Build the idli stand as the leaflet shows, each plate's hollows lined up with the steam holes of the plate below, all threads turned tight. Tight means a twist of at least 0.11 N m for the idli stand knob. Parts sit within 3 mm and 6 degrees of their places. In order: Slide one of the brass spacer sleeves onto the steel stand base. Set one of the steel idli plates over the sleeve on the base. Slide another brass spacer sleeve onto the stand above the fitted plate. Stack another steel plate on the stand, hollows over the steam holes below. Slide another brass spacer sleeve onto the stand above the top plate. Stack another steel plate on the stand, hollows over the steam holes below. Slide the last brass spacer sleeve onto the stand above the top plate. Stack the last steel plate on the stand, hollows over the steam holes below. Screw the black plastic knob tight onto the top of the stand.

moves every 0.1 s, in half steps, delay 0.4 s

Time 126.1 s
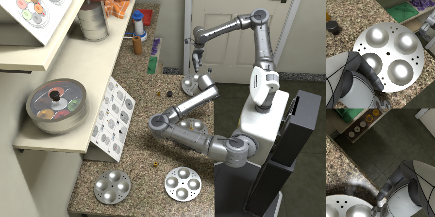C550 R544808589504561421493579561005t516535634i517565635m507547580r489543571e630730604 L555814545556578528581453466012t515470634i517431635m507453580r489456571e487781460

R498510480
hold
hold
Li499495501
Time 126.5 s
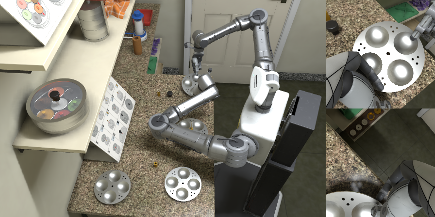C550 R543811584504561421493579561005t516535635i517566635m507547580r489543571e628730604 L555814545556578528581453466012t515470634i516431635m507453580r489456571e487781460

Rt500503500i500499500
Rt501506500i500496500
Ri500496500 Li499495501
Rt501505500i501495500 Li499494501
Rt500500499i501495500
Ri501495500
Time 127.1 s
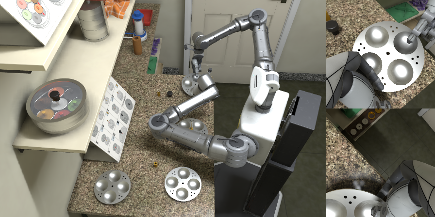C550 R542813582504561421493579561005t516536635i517566635m507547580r489543571e628730605 L555814545556578528581453466012t515470634i517430635m507453580r489456571e487781460

Rt500499500i500495500 L500496497
Rt500505499i500497499 L500478497
R501498496t502516495i502487494m500500497r500500498 L504456495i499495500
Rt503528489i505475487r500500497 L518446481i500500499
